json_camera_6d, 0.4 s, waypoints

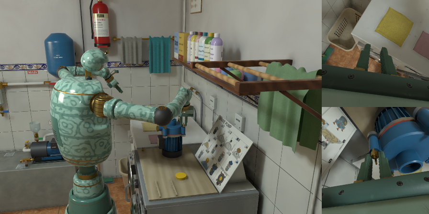R 136 100 1656, 3 80 60, -100 -2 9, 15. L -319 -126 2191, 55 67 49, 47 24 -85, 22. Base. Camera 797, 0 -96 -28
{"right": {"position": [0.136, 0.100, 1.656], "rotation": [-0.083, 0.599, -0.796, -0.996, -0.024, 0.086], "gripper": 0.015}, "left": {"position": [-0.319, -0.126, 2.191], "rotation": [0.693, -0.698, 0.182, 0.467, 0.242, -0.851], "gripper": 0.022}, "base": [0.000, 0.000, 0.000]}

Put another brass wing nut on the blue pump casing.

{"right": {"position": [0.136, 0.101, 1.657], "rotation": [-0.083, 0.599, -0.796, -0.996, -0.022, 0.086], "gripper": 0.045}, "left": {"position": [-0.319, -0.126, 2.191], "rotation": [0.702, -0.688, 0.184, 0.460, 0.241, -0.855], "gripper": 0.022}, "base": [0.000, 0.000, 0.000]}
